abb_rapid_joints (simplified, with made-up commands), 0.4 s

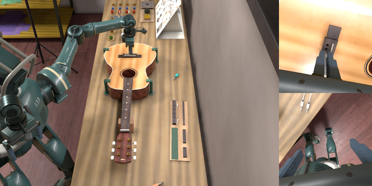R joints 155 34 -111 99 -36 101 -119, 324 -139 1152, 0 0 -100, 0 -100 0, 110. L joints 64 122 -72 65 -76 91 -18, 76 759 921, -1 1 -100, 59 -80 -1, 6. Torso joints 271. Base. Camera 1122 -474 2132, -45 56 -69, 79 61 -2
T_ROB_R: MoveAbsJ [154.7,34.1,-110.8,99.2,-36.2,101.3,-119.4], v10, fine, tool0;
T_ROB_R: g_MoveTo 110.0;
T_ROB_L: MoveAbsJ [63.6,122.0,-72.2,65.1,-76.4,91.3,-18.1], v10, fine, tool0;
T_ROB_L: g_MoveTo 6.4;
Set_torso [271.4];
Set_base [0.0,0.0,0.0];

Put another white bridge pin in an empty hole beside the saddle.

T_ROB_L: MoveAbsJ [63.6,121.9,-72.3,65.0,-76.4,91.3,-18.6], v10, fine, tool0;
T_ROB_L: g_MoveTo 16.4;
